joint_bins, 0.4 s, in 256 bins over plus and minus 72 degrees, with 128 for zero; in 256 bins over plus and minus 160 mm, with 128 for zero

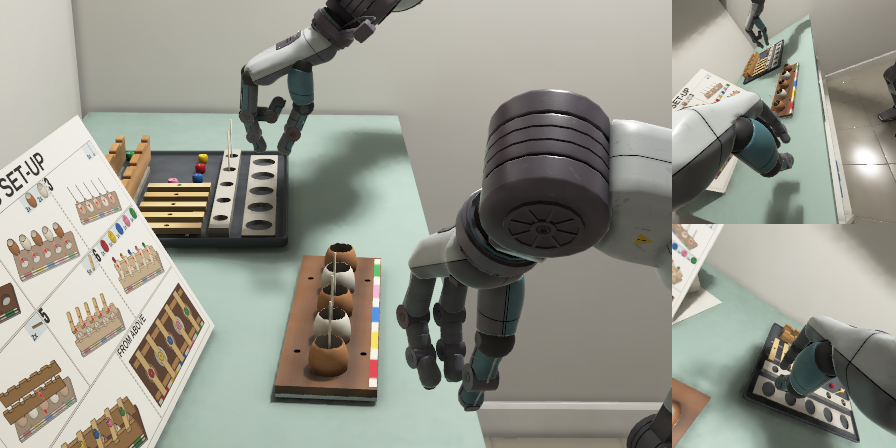R joints 84 62 -89 117 35 -73 83, 666 -290 157, 7 -3 -100, 96 -29 7, 4, tips 21 41 154, 24 76 155, 9 55 93. L joints 48 54 -32 92 95 -82 -60, 638 349 143, 0 -1 -100, -15 99 -1, 20, tips 21 -38 153, 30 -78 155, 6 -78 154. Torso joints 554. Base. Camera 923 974 559, -25 -89 -38, -96 26 2

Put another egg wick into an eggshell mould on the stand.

126 141 127 120 132 147 115 8 128 128 128 128 128 128 128 128 128 128 128 128 128 128 128 128 43 128 128 128 128 128 128 128 128 128 129 128 128 128
